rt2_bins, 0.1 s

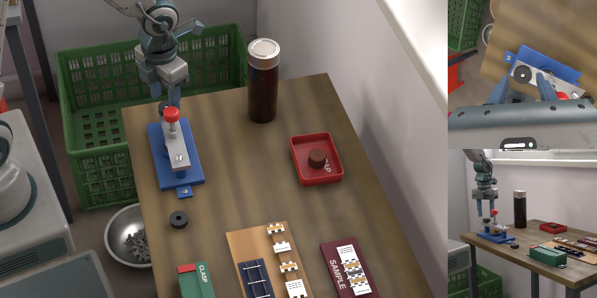R 443 67 102, 0 0 -100, 31 -95 0, 49. Base. Camera 102 -978 1180, 27 60 -75, 90 -43 -2

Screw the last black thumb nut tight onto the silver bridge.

0 126 123 145 128 128 157 142 128 128 128
